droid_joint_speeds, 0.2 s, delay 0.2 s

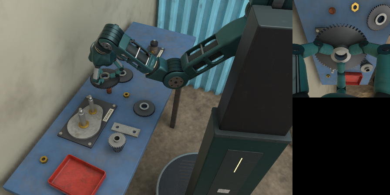R joints -97 41 92 -32 -104 -143, 77 511 164, 0 0 -100, -72 -69 0, 34, tips 0 -26 136, 22 13 136, -21 12 135. Torso joints 684. Base. Camera -676 301 897, 68 4 -74, 9 -100 3

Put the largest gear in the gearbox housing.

[-0.27, 0.44, -0.73, 0.12, 0.30, 0.09, 0.87, 0.000, 0.000, 0.000, 0.000, 0.000, 0.000, 0.000, 0.000, 0.000, 0.000, 0.000, 0.000, 0.00]
